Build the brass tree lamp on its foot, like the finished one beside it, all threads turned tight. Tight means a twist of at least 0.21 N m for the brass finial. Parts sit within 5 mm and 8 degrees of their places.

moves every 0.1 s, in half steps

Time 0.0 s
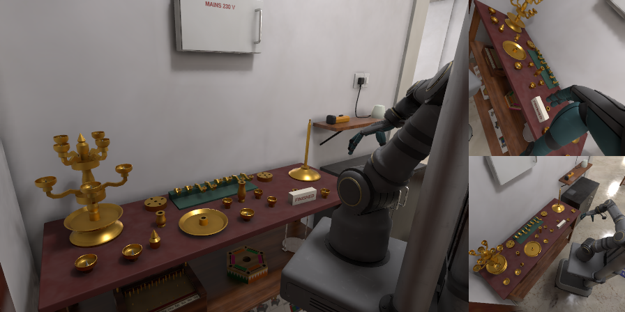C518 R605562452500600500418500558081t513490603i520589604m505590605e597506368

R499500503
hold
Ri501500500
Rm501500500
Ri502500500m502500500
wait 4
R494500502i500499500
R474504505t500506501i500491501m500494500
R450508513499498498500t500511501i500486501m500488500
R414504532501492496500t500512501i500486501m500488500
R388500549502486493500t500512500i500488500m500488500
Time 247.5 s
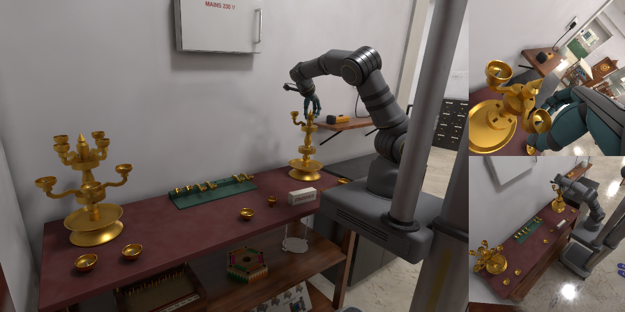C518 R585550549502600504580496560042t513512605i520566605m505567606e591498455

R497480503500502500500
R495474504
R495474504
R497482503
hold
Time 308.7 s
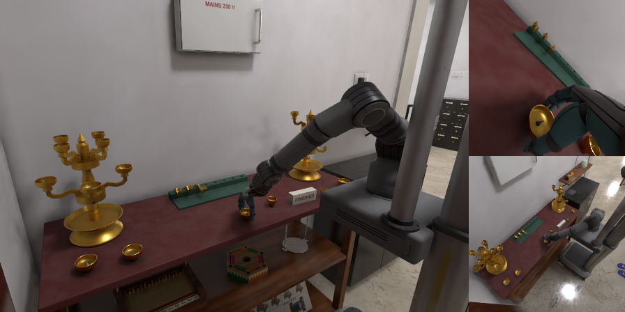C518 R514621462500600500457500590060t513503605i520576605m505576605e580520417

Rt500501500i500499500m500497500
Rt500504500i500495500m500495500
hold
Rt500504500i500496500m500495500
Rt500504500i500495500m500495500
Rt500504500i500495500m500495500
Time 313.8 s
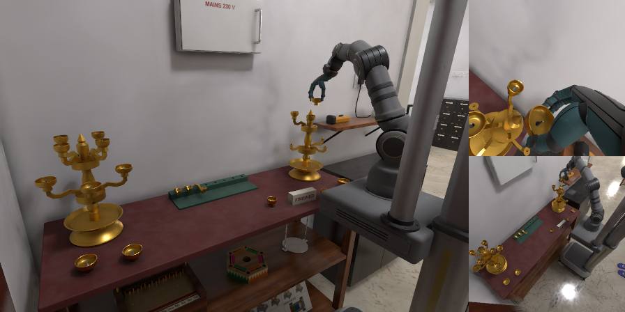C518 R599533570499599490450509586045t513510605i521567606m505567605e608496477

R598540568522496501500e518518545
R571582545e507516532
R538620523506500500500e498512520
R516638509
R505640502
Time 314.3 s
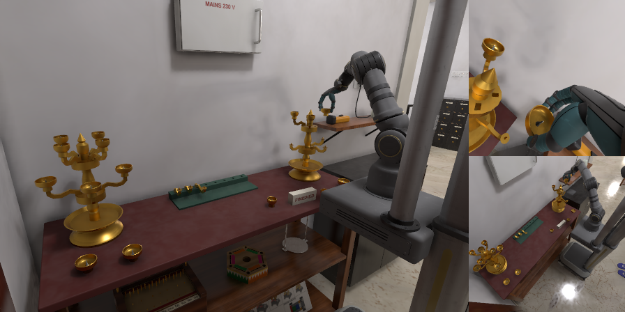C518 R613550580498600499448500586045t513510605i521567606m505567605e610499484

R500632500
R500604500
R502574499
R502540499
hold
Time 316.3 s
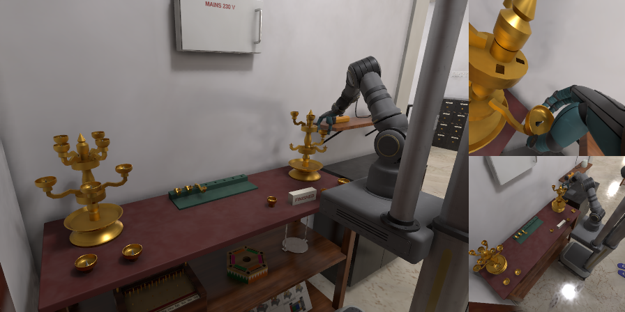C518 R612575580496600498447499585045t513509605i521567606m505567605e610503489

R500518500
hold
hold
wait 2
R500500500t500507499i499496499m500496499
Rt500501500i500499500m500499500
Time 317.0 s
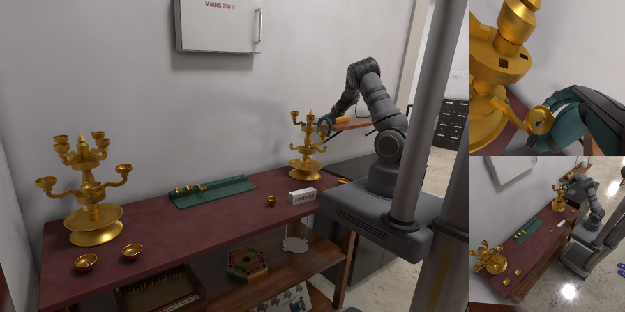C518 R612577580496600498447499585045t513509605i521567606m505567605e610503490

Rt500499500i500501500m500501500
Rt500499500i500502500m500502500
Rt500498500i500503500m500503500
Rt500498500i500503500m500503500
Rt500496500i500504500m500504500
Rt500498500i500504500
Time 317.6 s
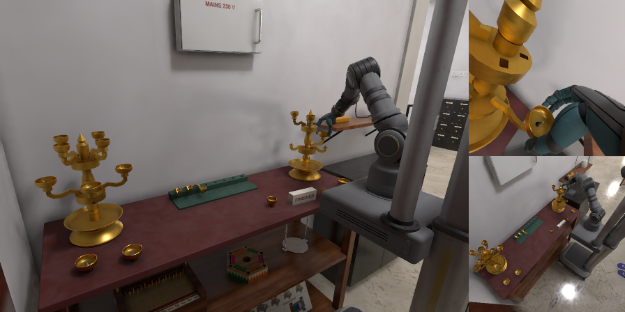C518 R612577580496600498447499585054t513505605i521571606m505571605e610503490

Rt500499500
Rt500501500
R493494498t500497500i499504500m500504500
R482486489
R473480484
R470478481t500499500e487486475
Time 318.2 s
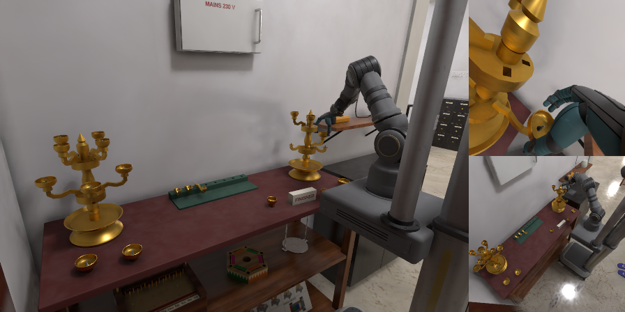C518 R610575579496600499447499585061t513502605i520577606m505576605e609502488

R475482483
R484488491
hold
hold
hold
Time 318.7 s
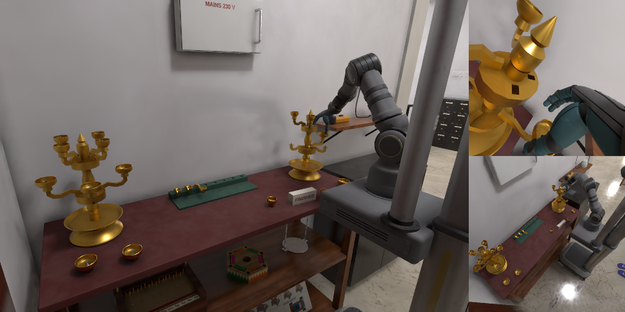C518 R607573577496600499447499585062t513502605i520577606m505576605e608500485

R492480494t500498500i500502500m500502500
R481456488
R467418480m500502500
R457390475
R444378467
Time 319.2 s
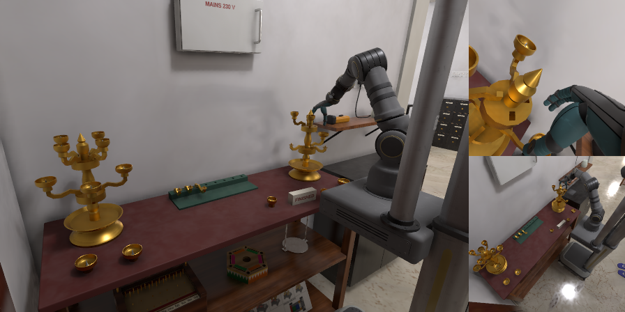C518 R601559573496600499447499585066t513500605i520579606m505578605e608497479

R433382460499500498500
R414402447
R400426437499498498500e509476435
R388460427e514478436
R385490419
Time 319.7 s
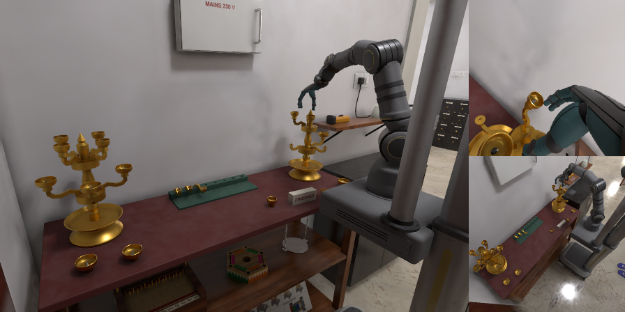C518 R581542561498600499446500584066t513500605i520579606m505578605e610491465

R389518413499502498500
R396538409501504497500
R404554406501508497500
R411566404502510499500
R421574400500510500500
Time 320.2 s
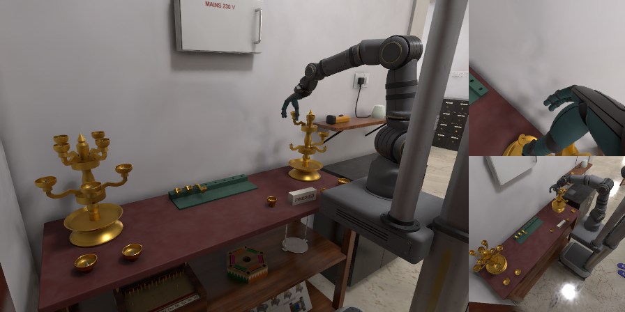C518 R560552541499600500451500587066t513500605i520579606m505578605e618488457

R429580400500510500500
R435584400500510500500
R440588400500510500500
R444588399500508500500
R447590398500506500500
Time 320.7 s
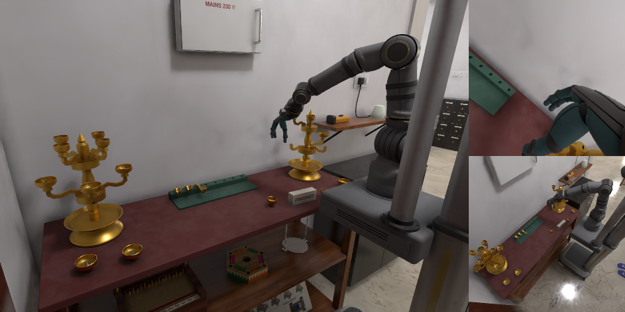C518 R547570520500600500456500590066t513500605i520579606m505578605e617488455

R447588396500504500500
R447586396e428518447
R444584394
R442580395
R440576394
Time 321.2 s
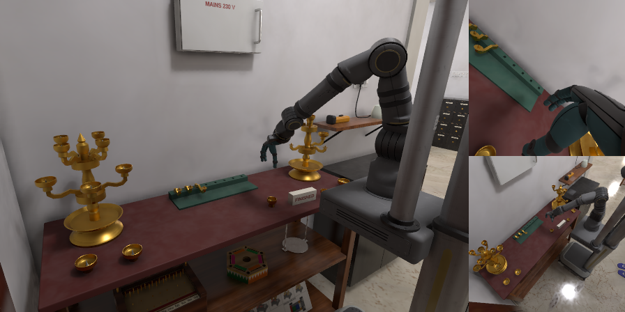C518 R535588497500600500457500590066t513500605i520579606m505578605e602492444

R437574393
R435570391
R430566391
R426560390
R424556391
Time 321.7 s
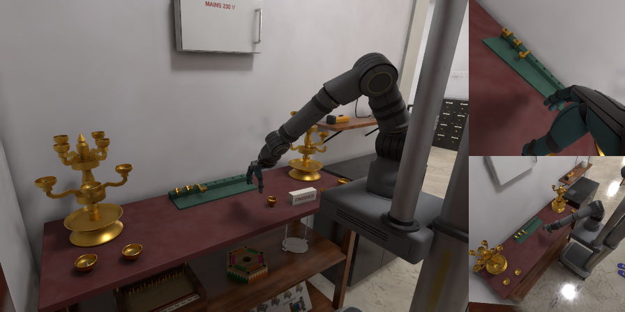C518 R520603474500600500458500591066t513500605i520579606m505578605e589503430

R426548397
R431540405
R444528424
R458518447
R477510470
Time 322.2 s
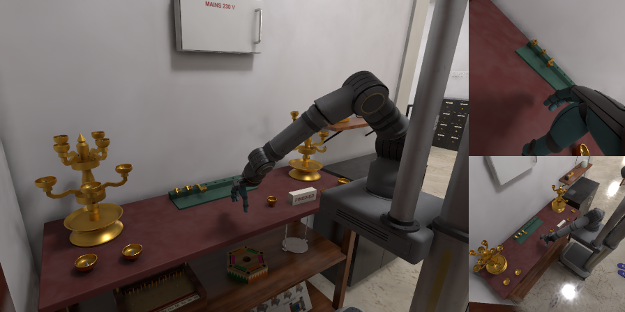C518 R507610457500600500458500591066t513500605i520579606m505578605e581513422

hold
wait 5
R501498504
hold
hold
B500503500
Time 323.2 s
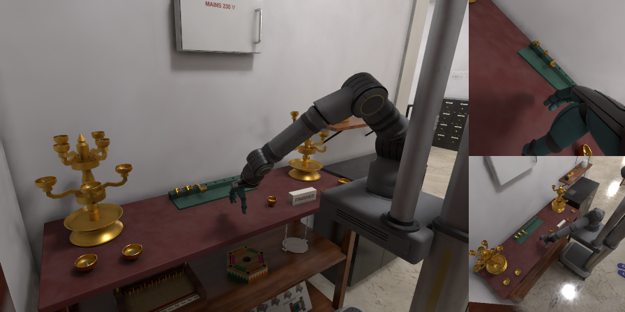C518 R506610456500600500457500590066t513500605i520579606m505578605e581514422

B500510500
B500520500
B500531500
R498500501 B500541500
B500550500
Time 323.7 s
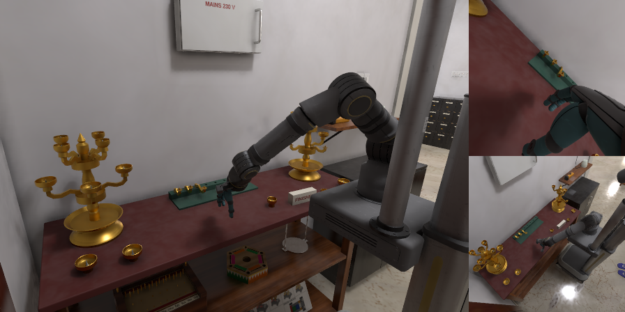C518 R494610448500600500457500590066t513500605i520579606m505578605e570514415

B500557500
B499562500
B499565500
B500568500
B500568500
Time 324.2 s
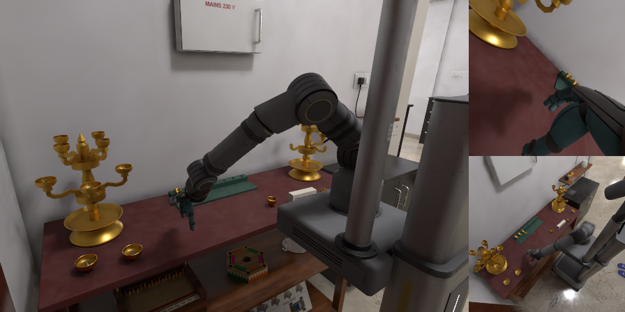C518 R464610429500600500457500590066t513500605i520579606m505578605e542514398

B500567500
B500563500
B500558500
B499551500
B499543500
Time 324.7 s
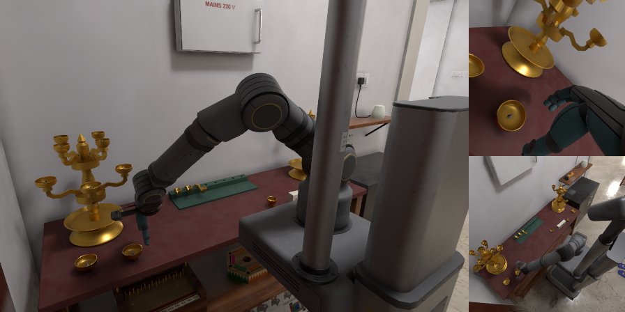C518 R438610413500600500457500590066t513500605i520579606m505578605e515514380

B500533500
B500523500
B500513500
hold
hold
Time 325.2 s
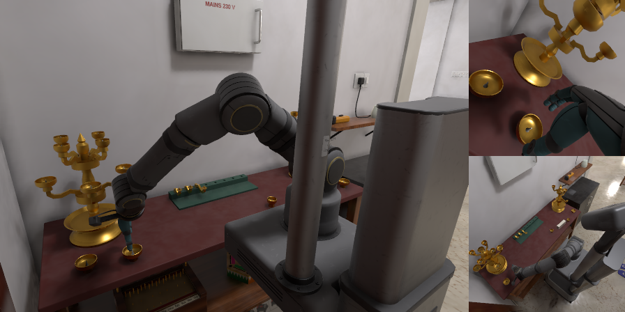C518 R431610408500600500457500590066t513500605i520579606m505578605e506514374

hold
hold
hold
hold
hold
R505508507500498500500
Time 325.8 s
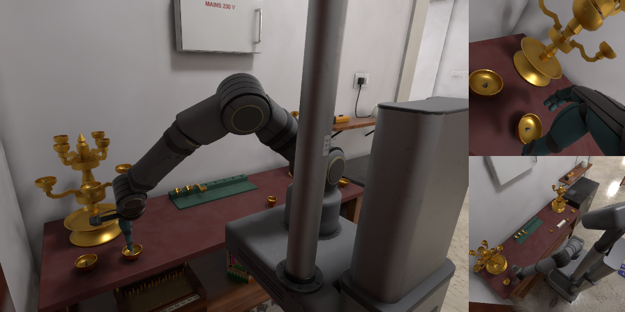C518 R431610408500600500457500590066t513500605i520579606m505578605e506514374

R506516511500496500500
R506526511500500500500
R505528507500504500500
R503522503500506500500
hold
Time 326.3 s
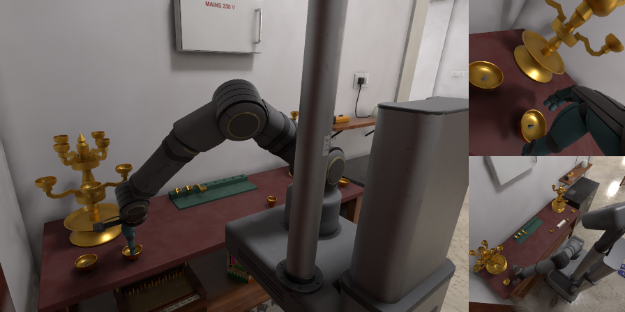C518 R432615409500600500458500591066t513500605i520579606m505578605e504517374

hold
hold
hold
R501512502
R501524502t500502500i500499500m500498500
R501532502t500503500i500499500m500499500
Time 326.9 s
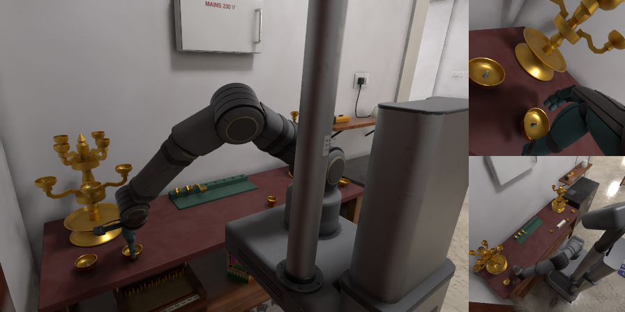C518 R432618409500600500459500591065t513501605i520578606m505578605e503519373

R501528502t500507501i500497501m500496500
R501518504t500500499i500501500m500500499
Rt500504500i500498500m500497500
Rt500498499i500501499m500501500
Rt500501500i500502499m500498500
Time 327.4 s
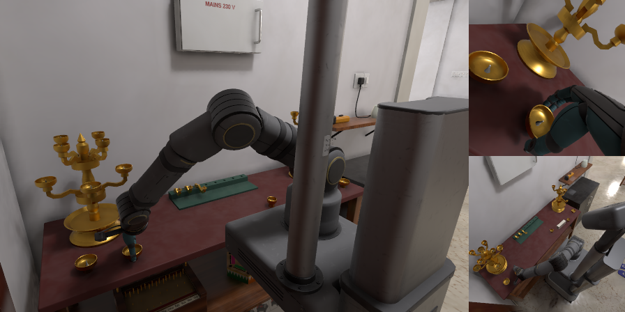C518 R432621409500600500459500591059t513504604i520577606m505576605e502521372

Rt500506500i500499500m500496500
Rt500505500i500496500m500495500
Rt500505500i500495500m500495500
Rt500504500i500496500m500495500
Rt500505500i500495500m500495500
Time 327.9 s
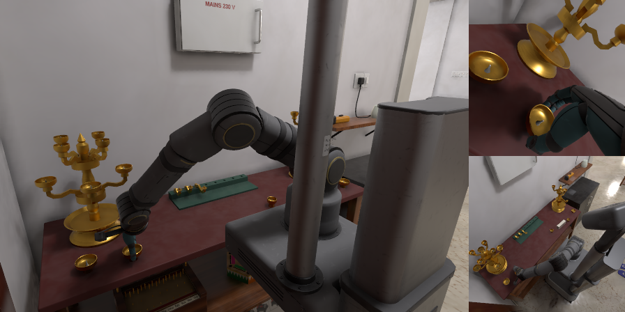C518 R432621409500600500459500591049t513509604i520573605m505569605e502521372

Ri500495500m500495500
Rt500499500i500495500m500501500
Ri500495500m500501500
Rt500504500i500499500m500498500
Rt500510499i500498500m500495499
Rt501516498i500496499m500492498
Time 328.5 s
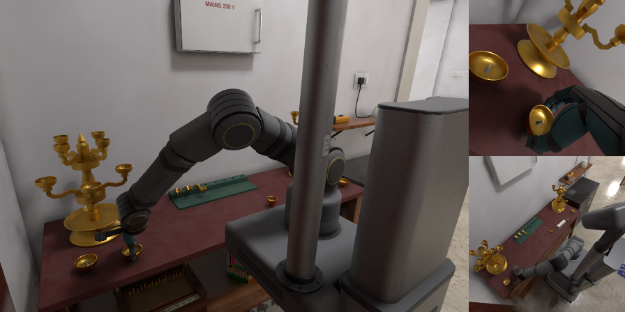C518 R432621409500600500459500591046t513510604i520569605m505568605e502521372

R501498502i499494499
R501488502t501515498i499493499m500492498
R501478502
R501470502m500492499
R501472502
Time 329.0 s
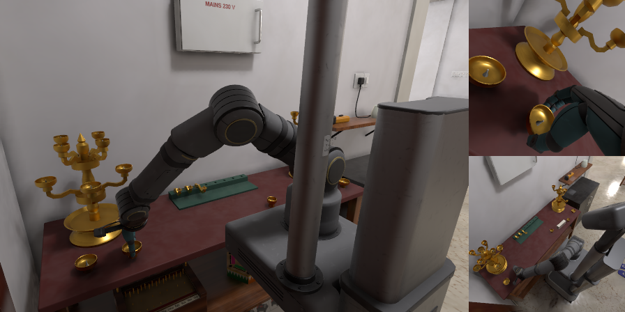C518 R432618409500600500459500591045t513511604i520569605m505568605e503519373

R501480502
hold
hold
hold
R513484519
R528470539
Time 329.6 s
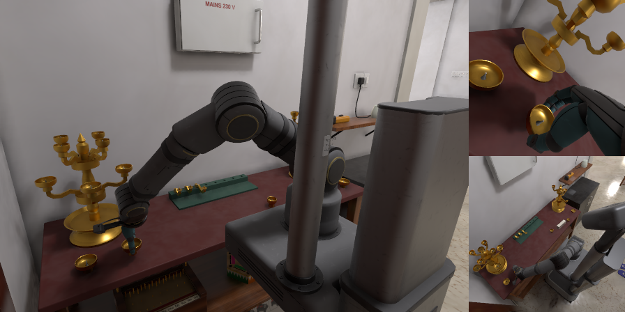C518 R432616410500600500459500591045t513511604i520569605m505568605e504517373

R551454569500502500500
R568444593
R580440608499508498500
R586440612499512498500
R588444613499520498500
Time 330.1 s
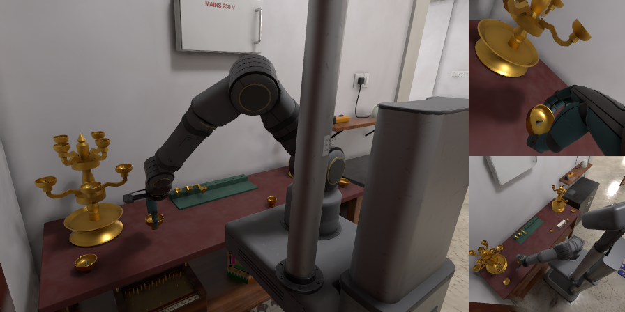C518 R446604428500600500462500592045t513511604i520569605m505568605e511505381

R591446615501526497500
R591448616501534497500
R591450616501540497500
R591452615501548497500
R593454616501552497500
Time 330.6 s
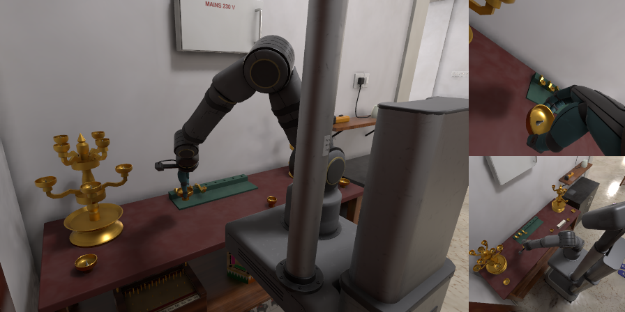C518 R465594452501600500486500599044t513511604i520569605m505568605e519497390

R595456615501554497500
R597458615501554497500
R599460614500550500500
R599464614499542498500
R601468613501530497500
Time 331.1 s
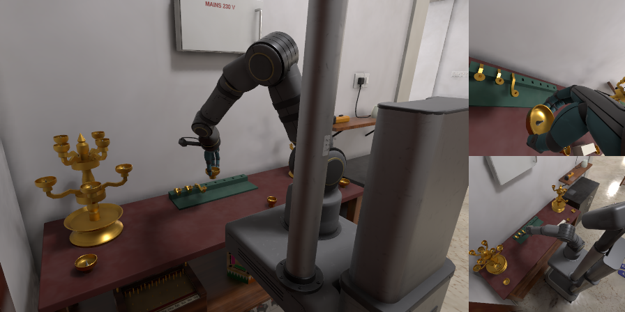C518 R485585476502600499523500597044t513511604i520569605m505568605e521495399

R603470613501520497500
R604474610501504497500
R608476609499492498500
R610478608499478498500
R610478608502470499500
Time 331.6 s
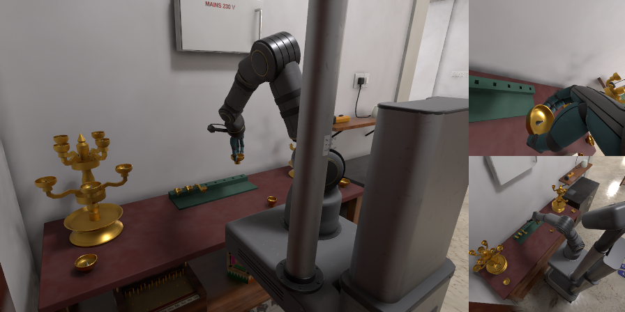C518 R507580500504600499526500597044t513511604i520569605m505568605e525493410

R611480605502462499500
R613480605502458499500
R615480604502460499500
R616480602502462499500
R618480601502468499500
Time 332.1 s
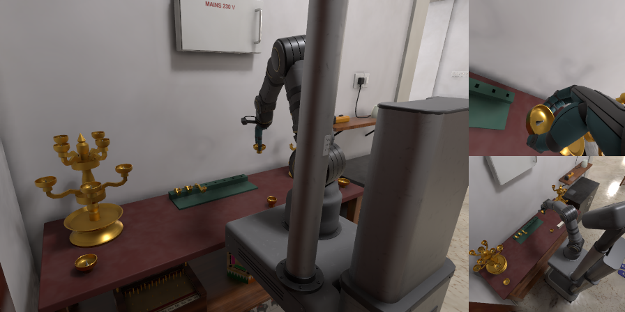C518 R530576521504600500498500600044t513511604i520569605m505568605e538493426

R620482600502472499500
R620482600502480499500
R621484598502486499500
R617488593
R611492587502498499500
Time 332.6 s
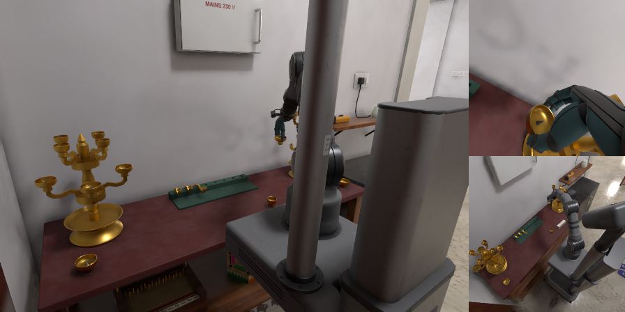C518 R555572542505600501484500599044t513511604i520569605m505568605e551501443

R588498569
R561504549
R534504526t499514498
R515502512
hold
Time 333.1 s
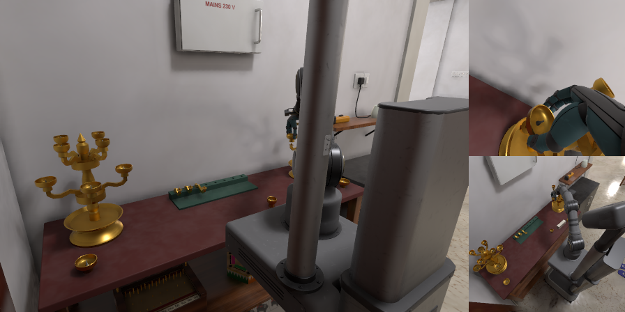C518 R568573552505600502484499599044t513511604i520569605m505568605e557509451

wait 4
R499498498
Rt501514498
hold
hold
R497504499
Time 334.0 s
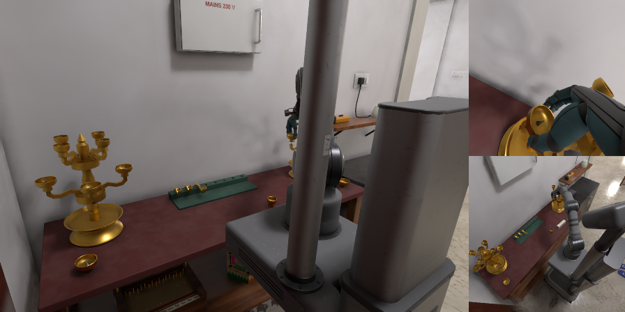C518 R568573552505600502484499599044t512511604i520569605m505568605e557509451

R496510499501498497500
R496516499
R497518499
R498518501
R500514500
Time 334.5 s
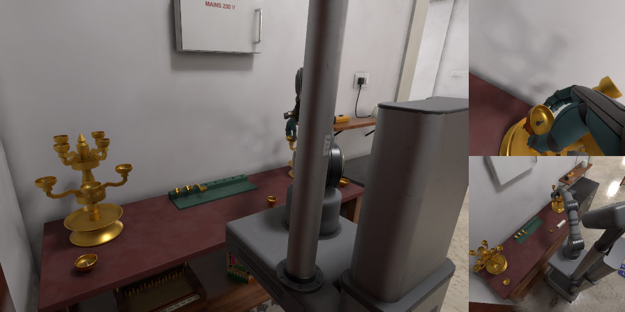C518 R567576552506600503483498599044t512511604i520569605m505568605e557509451

hold
Rt502514498
hold
hold
hold
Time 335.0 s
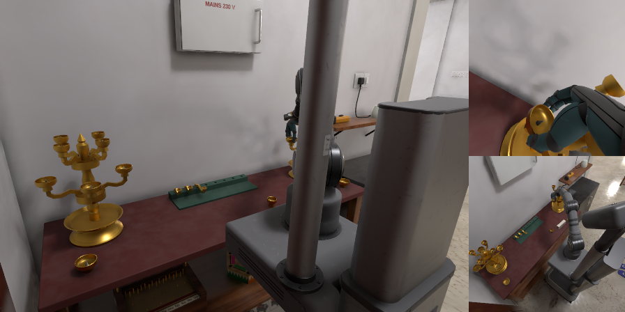C518 R567577552506600503483498599044t514511604i520569605m505568605e557510452

R500502500t500511499i500495500m500494499
Rt500504500i500498500m500498500
Rt500499500i500501500m500501500
Rt500499500i500501500
Rt500498500i500502500m500502500
Rt500498500i500503500m500503500
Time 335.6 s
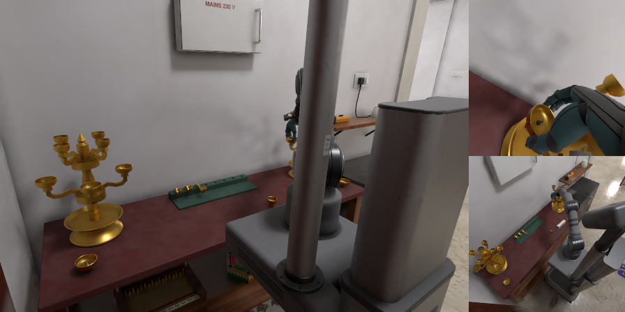C518 R567577552506600503483499599049t514509604i520570605m505570606e557510452

Rt500496500i500505500m500505500
Ri500503500m500504500
Rt499497500
Rt499499500
R496496501t499498500i500502500m500502500
R484490497t500497500i500503500m500503500
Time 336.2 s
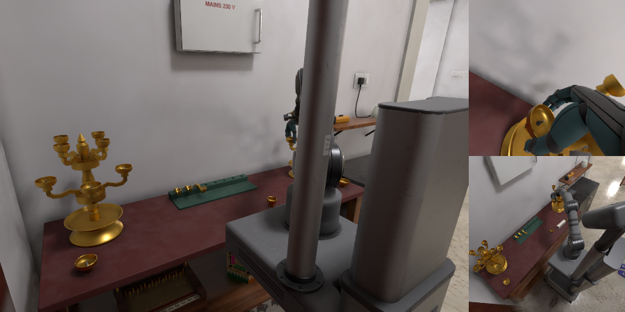C518 R567577552506600503483499599057t513504604i520575605m505574606e557510452

R473482495t500497500
R466478493
R466480493
R475486496
hold
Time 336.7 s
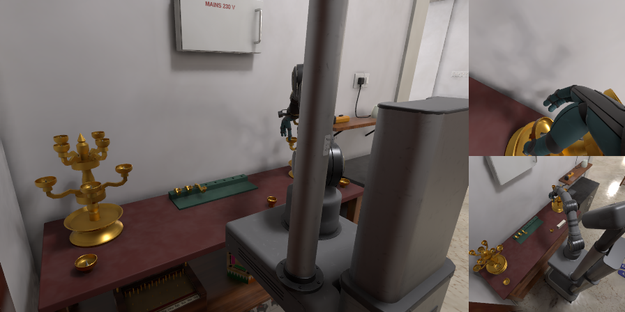C518 R561574551506600503483498599062t513502604i520577605m505576606e554507450

hold
hold
R478490493t500498500i500502500m500502500
R454482484500498500500
R418478465
R392482446500502500500
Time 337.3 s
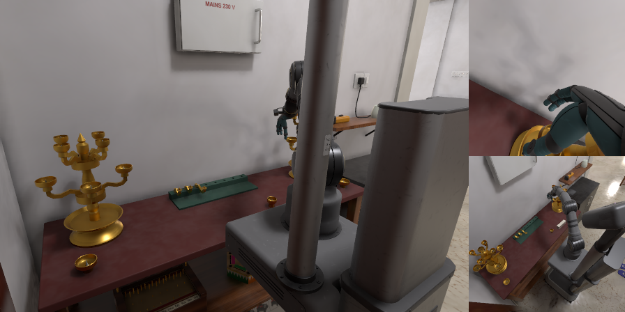C518 R554571548506600503482498598065t513500604i520578605m505578606e550504447

R380492428498508501500
R379502415498514501500
R387514406499522503500
R393522400499528503500
R399528393499532503500e427480417
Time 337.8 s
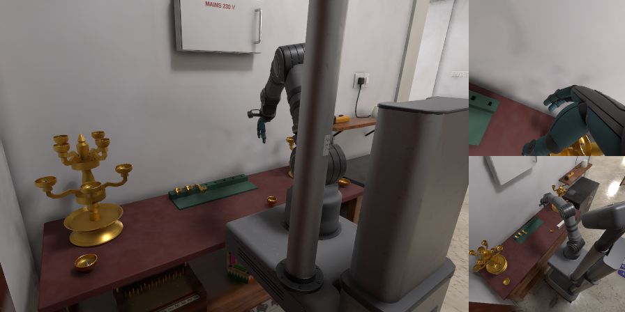C518 R530572531506600502494499600065t513500604i520578605m505578605e537496432

R402532390499536503500e426488416
R406534387500536500500
R407534386500536500500
R409536385500532500500
R411536385501528502500
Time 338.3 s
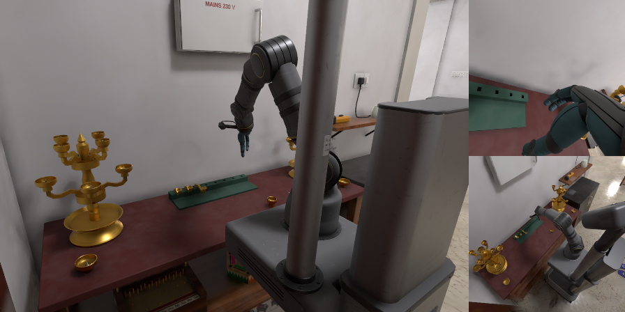C518 R510580507505600500519499598065t513500604i520578605m505578605e523495414

R411538385501520502500
R412538387501512502500
R410538387499500503500
R408538388499490503500
R406536389499480503500
